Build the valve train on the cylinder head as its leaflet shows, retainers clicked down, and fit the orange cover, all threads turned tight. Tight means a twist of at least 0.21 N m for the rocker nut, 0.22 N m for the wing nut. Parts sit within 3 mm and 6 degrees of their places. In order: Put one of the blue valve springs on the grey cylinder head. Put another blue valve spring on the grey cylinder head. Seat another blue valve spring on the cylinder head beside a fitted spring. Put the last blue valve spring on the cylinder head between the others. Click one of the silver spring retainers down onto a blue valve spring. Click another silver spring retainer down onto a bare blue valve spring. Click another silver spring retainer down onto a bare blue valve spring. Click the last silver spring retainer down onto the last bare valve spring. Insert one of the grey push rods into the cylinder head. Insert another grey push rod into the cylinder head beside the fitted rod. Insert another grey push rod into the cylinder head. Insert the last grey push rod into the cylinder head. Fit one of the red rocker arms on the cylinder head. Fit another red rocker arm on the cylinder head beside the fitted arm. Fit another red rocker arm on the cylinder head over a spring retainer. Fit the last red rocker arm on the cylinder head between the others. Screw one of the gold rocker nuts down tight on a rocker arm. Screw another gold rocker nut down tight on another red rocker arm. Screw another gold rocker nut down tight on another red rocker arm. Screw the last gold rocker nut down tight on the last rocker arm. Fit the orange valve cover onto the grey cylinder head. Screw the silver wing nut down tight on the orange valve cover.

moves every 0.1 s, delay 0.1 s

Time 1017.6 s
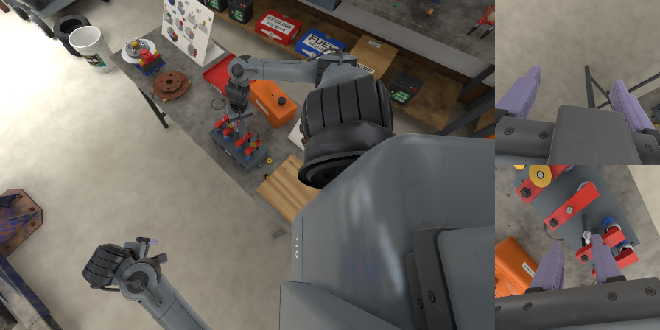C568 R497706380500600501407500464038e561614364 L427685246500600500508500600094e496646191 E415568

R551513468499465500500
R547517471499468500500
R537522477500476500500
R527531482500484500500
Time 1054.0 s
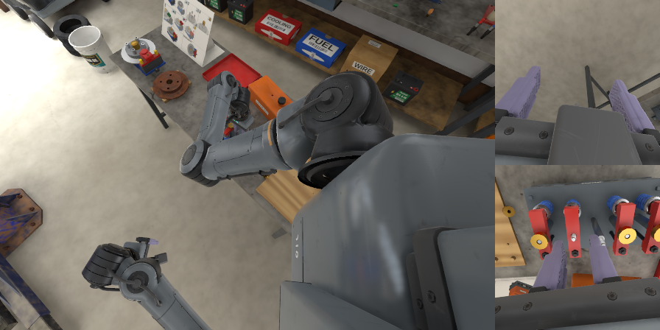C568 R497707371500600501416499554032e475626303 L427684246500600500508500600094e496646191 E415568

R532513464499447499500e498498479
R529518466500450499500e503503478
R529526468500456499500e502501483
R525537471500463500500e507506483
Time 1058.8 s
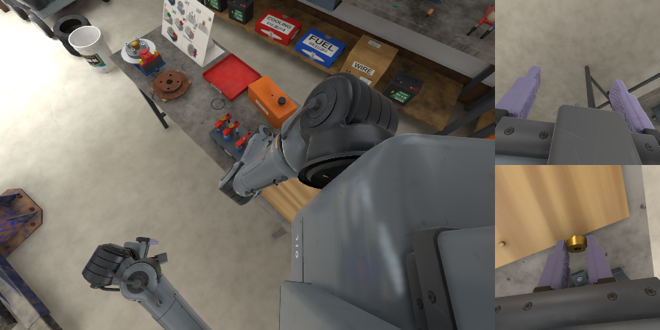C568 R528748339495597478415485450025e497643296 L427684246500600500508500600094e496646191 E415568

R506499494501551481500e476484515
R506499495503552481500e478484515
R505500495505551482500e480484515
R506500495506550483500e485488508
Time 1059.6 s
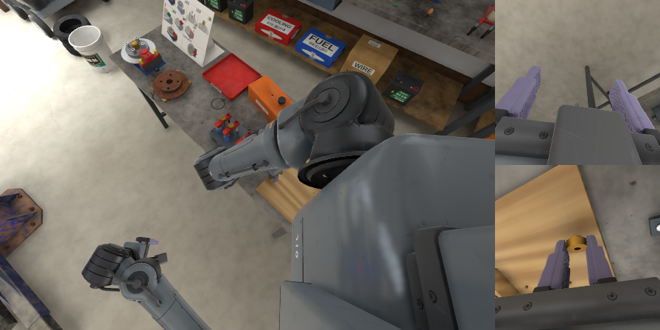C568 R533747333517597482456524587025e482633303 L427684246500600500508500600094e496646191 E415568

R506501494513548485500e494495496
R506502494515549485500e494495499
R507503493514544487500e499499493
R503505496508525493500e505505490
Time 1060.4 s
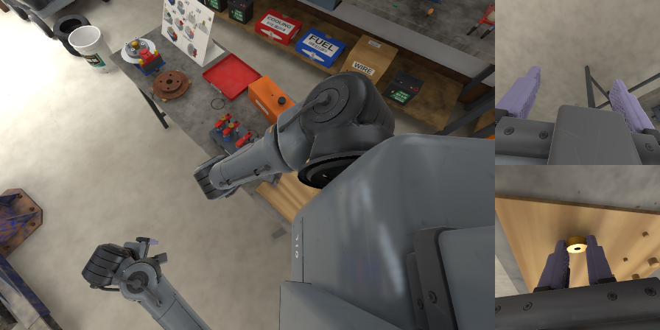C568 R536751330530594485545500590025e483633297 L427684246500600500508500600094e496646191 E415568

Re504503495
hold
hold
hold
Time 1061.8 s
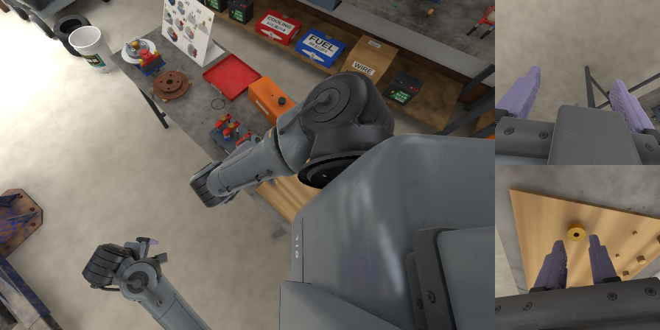C568 R534743332527595487531504595031e481632290 L427685246500600500508500600094e496646191 E415568

R501502499494448514500e517509475
R500503499496447514500e510504485
R501504500498448513500e502501495
R502507499500450511500e500500500
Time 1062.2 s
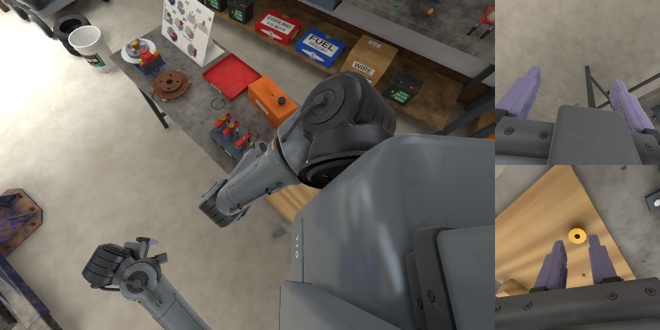C568 R534743331513599494454511588031e487635280 L427685246500600500508500600094e496646191 E415568

R501510500502452510500e502502501
R501509499502465507500e503503501
R501504499501485503500e501501501
hold
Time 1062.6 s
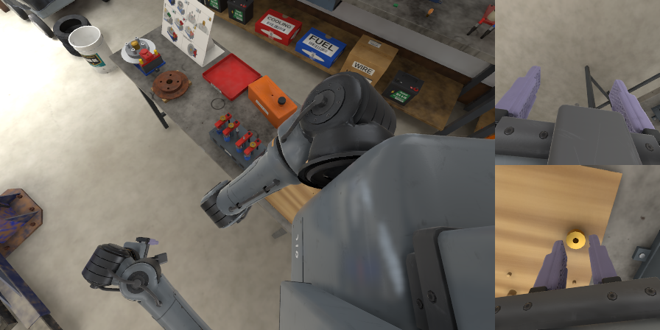C568 R535747331500600500408500539031e488636280 L427685246500600500508500600094e496646191 E415568

hold
R500500500500501500507
R501500500
R502501500500501499500
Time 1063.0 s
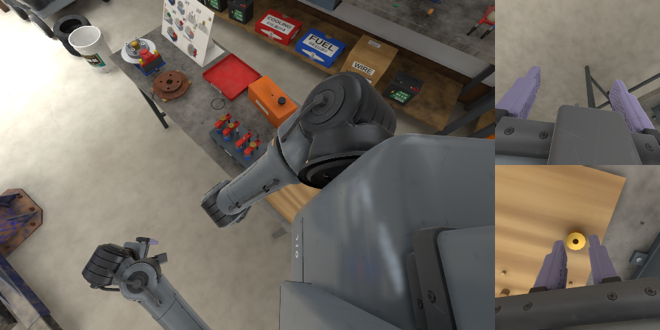C568 R534747331499600500407499537031e488636280 L427685246500600500508500600094e496646191 E415568

R502506499
R501510500
R501510500
R500508500
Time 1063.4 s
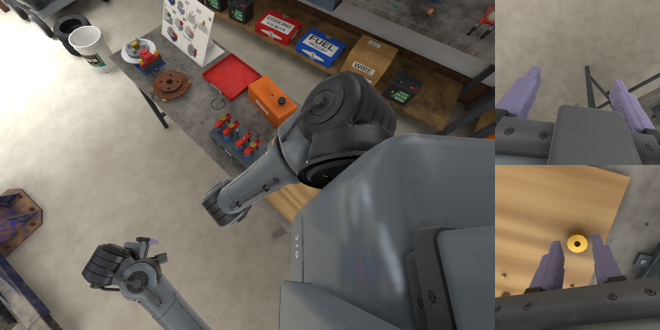C568 R535750331500600500407500537038e489637281 L427685246500600500508500600094e496646191 E415568

R500506500
R500504500
hold
hold
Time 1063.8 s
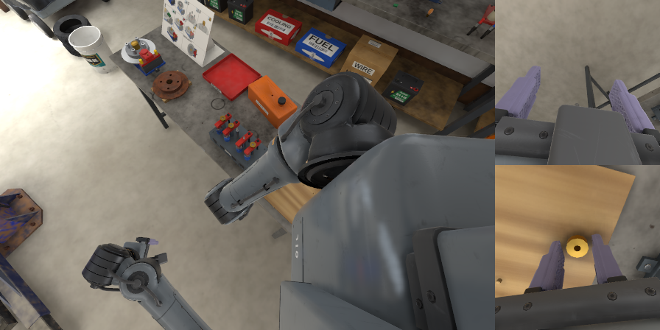C568 R535752331500600500407500537038e490638283 L427685246500600500508500600094e496646191 E415568

hold
R500500500500500500462
hold
hold
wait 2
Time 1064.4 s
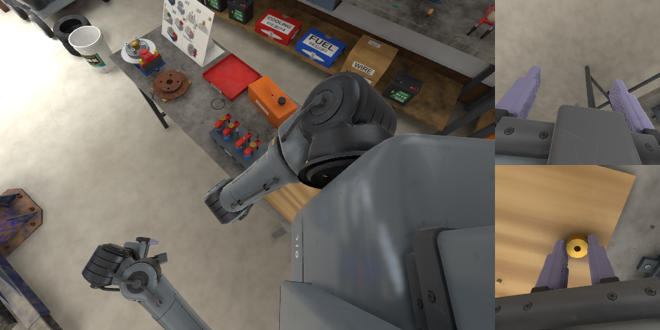C568 R535753331500600500407500537026e490638283 L427685246500600500508500600094e496646191 E415568

hold
R499492501500499500500
R496477504500497500500
R488465512500491500500e488490494
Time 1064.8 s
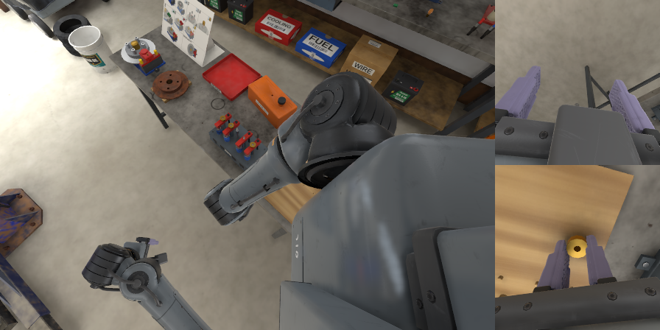C568 R535750331500600500407500536025e490637282 L427685246500600500508500600094e496646191 E415568

R480458522500484500500e488491499
R475455530500477500500e490493504
R474455530499471500500e489494513
R473455530499468500500e492497517
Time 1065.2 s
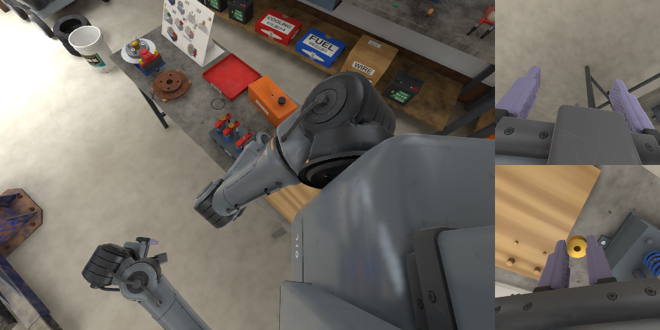C568 R526731341500600501400500509025e485633280 L427684246500600500508500600094e496646191 E415568

R473455530499466500500e492497521
R474461530499465500500e481488532
R473472532500463500500e471475541
R470482535500461500500e470469543
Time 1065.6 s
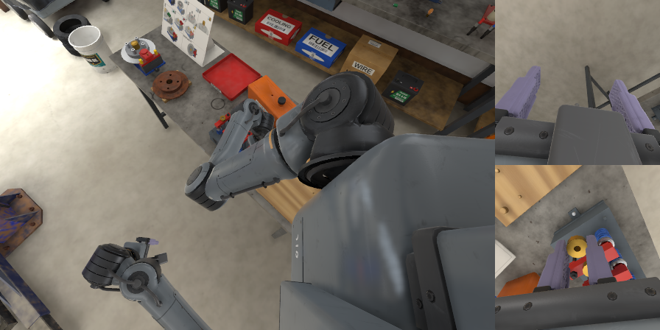C568 R514713355500600501410500457025e479630290 L427685246500600500508500600094e496646191 E415568

R467490538499461500500e478472540
R468497537500466500500e491485530
R476503529500477500500
R486507516500488500500
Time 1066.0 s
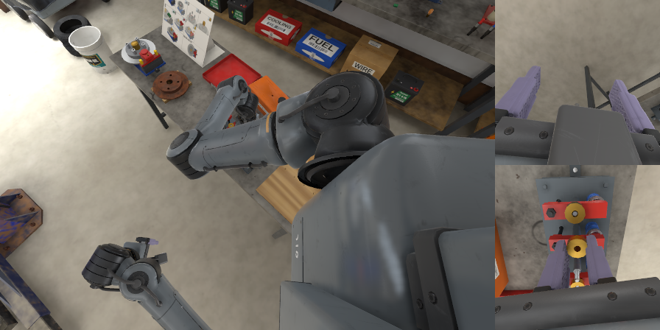C568 R500709370500600500445500417025e470619306 L427684246500600500508500600094e496646191 E415568

R494506507501495500500
R498504501
hold
hold
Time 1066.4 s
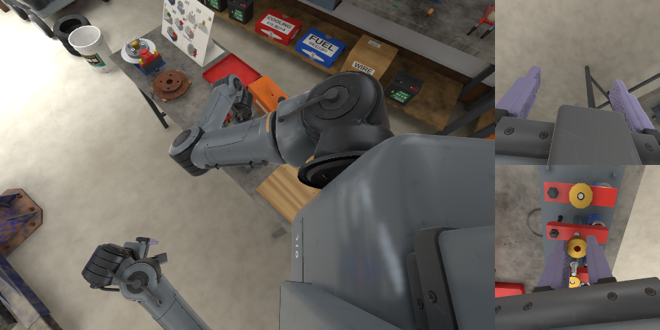C568 R498712373500600500451500413025e471620309 L427684246500600500508500600094e496646191 E415568

hold
R501504501
R502507501
R502508500
R500508500
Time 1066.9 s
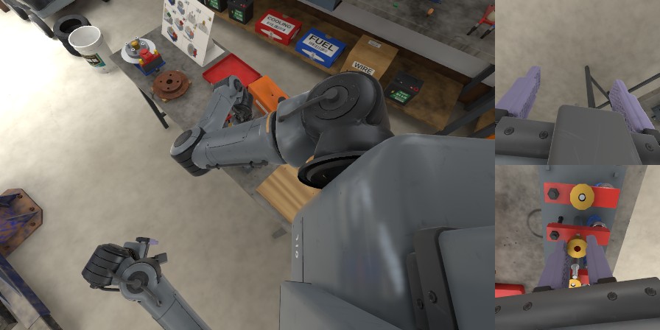C568 R498713373500600500451500413025e471621309 L427684246500600500508500600094e496646191 E415568

R499507500
R500506500
R500504500
hold
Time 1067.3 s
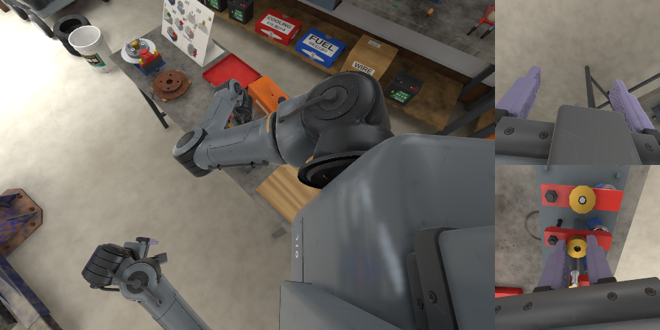C568 R498717373500600500451500413025e472622309 L427684246500600500508500600094e496646191 E415568

hold
R500501501500524501500
R501501501500548501500e489482513
R501501501500556500500
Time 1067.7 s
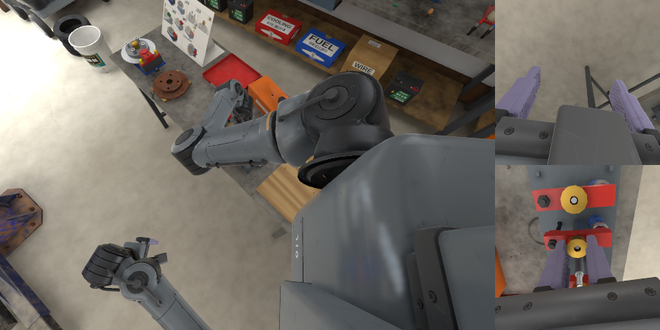C568 R498717373500600500431500428025e472621309 L427684246500600500508500600094e496646191 E415568

R501501501500556500500
R501501501500556501500e491479518
R501501501500557501500
R501501501500557500500
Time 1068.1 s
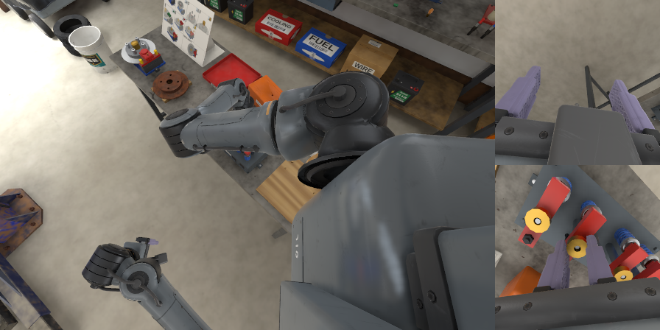C568 R498717373500600500400500506025e467611316 L427684246500600500508500600094e496646191 E415568

R501501501500556500500
R501501501500556501500e499489513
R501501501500556501500e500497504
R501501501500556500500e501501500
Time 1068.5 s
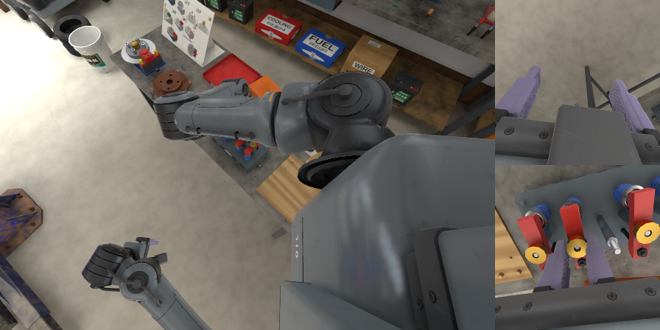C568 R499717373499600500440500580025e465604323 L427684246500600500508500600094e496646191 E415568

R501501501500556500500e501503498
R501501501500556500500e500500501
R501501501500556500500e500498502
R501501501500557500500e500499501
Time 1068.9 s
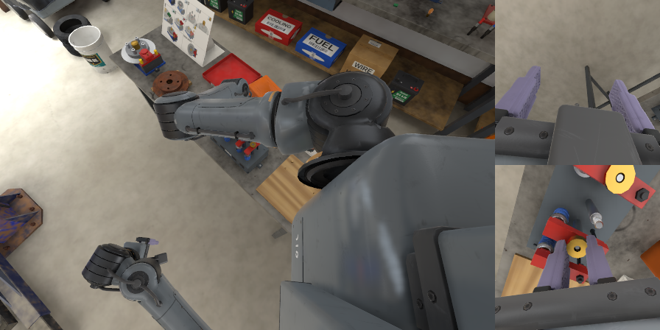C568 R499717373500600500522500598025e465604323 L427684246500600500508500600094e496646191 E415568

R501501501500557500500e500501500
R501501501500556500500e500502499
R501501501500556500500e501502499
R501501501500557500500e501502499
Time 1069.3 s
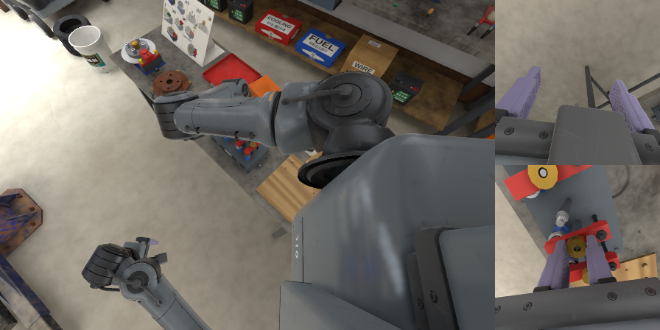C568 R498717373500600500589500546025e465603323 L427684246500600500508500600094e496646191 E415568

R501501501500556500500e500499502
R501501501500556501500e500498503
R501501501500556501500e501500501
R501501501500556500500e501501500
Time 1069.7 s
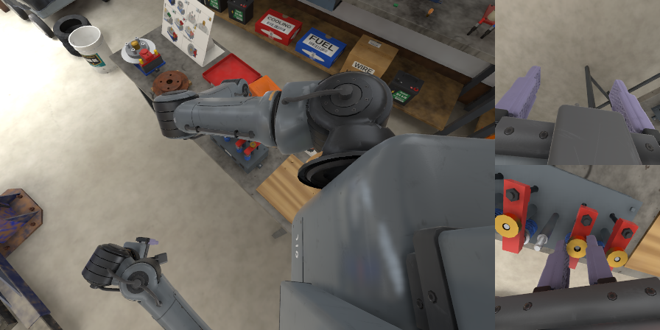C568 R498717373499600500593501463025e465603324 L427684246500600500508500600094e496646191 E415568

R501501501500557500500e500502499
R501501501500557500500e500496506
R501501501500552500500
R501501501500532500500
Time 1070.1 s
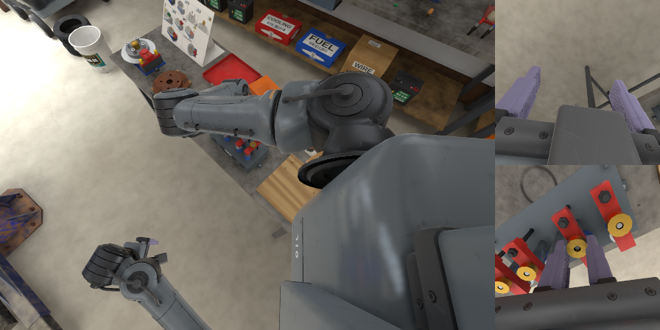C568 R498717373500600500532501405025e465602324 L427684246500600500508500600094e496646191 E415568

R501501501500511500500
hold
hold
R500500500
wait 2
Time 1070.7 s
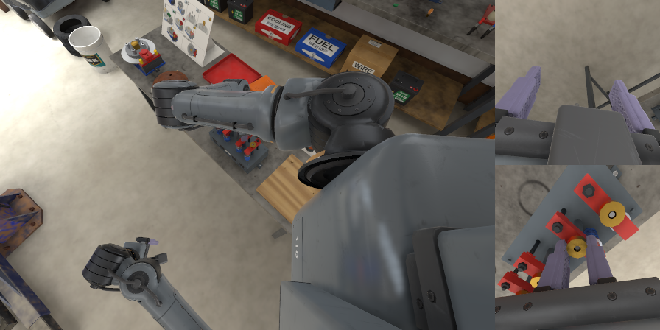C568 R498717373500600501514501401025e464599327 L427684246500600500508500600094e496646191 E415568

hold
R500500500500500500510
R500500500500500500507
hold
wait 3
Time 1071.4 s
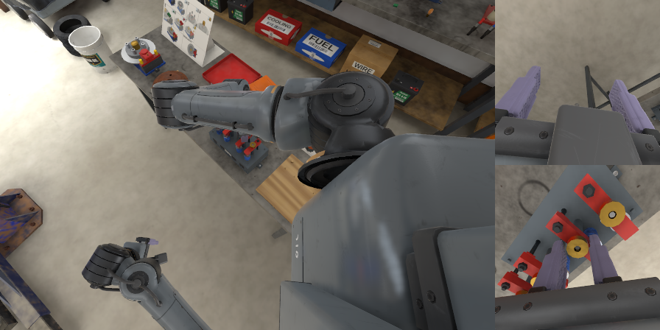C568 R498717373500600501514501401032e464599327 L427684246500600500508500600094e496646191 E415568

R501500500500491500500
R501499501500469500500
R501499500500451500500
R501500500500445500500
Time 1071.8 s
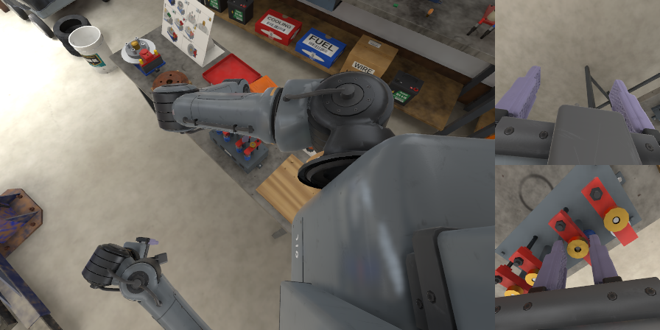C568 R498717373500600500535501406032e464601325 L427684246500600500508500600094e496646191 E415568

R500501500500445500500
R500500500500445500500
R500500500501445500500
R500500501501445500500
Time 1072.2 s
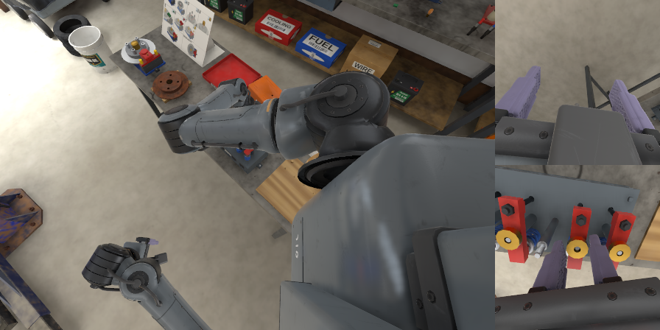C568 R499717373500600500594500465032e467611317 L427684246500600500508500600094e496646191 E415568

R500500500500445500500
R500500500500445500500
R500501500500445500500
R500501500500445500500
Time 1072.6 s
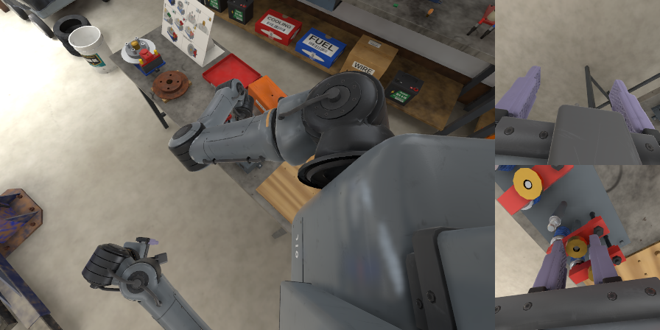C568 R499717373500600500588500547032e471620310 L427684246500600500508500600094e496646191 E415568

R500500500501445500500
R500500500501445500500
R499500500500445500500e509510495
R500500501500445500500e502502501
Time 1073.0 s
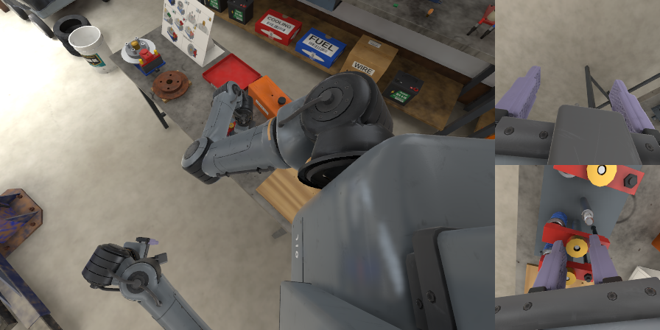C568 R499717373500600501522499598032e477628305 L427684246500600500508500600094e496646191 E415568

R500500501500445500500e498498502
R500500500500445500500e500500501
R500500500500445500500e501501500
R500500500500445499500e499499500
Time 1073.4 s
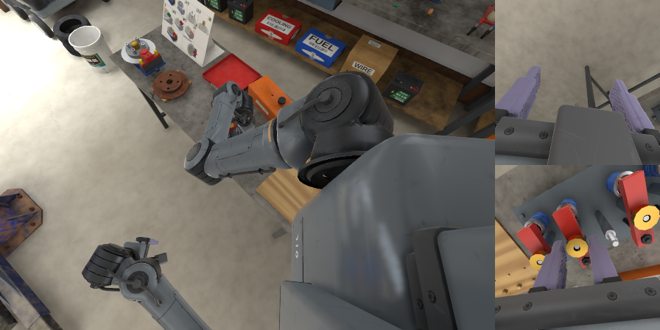C568 R499717373499600500441499581032e478628305 L427684246500600500508500600094e496646191 E415568

R500500500500444500500e502502498
R500501500500445500500e503503499
R500502500500454500500
R499501500500475500500
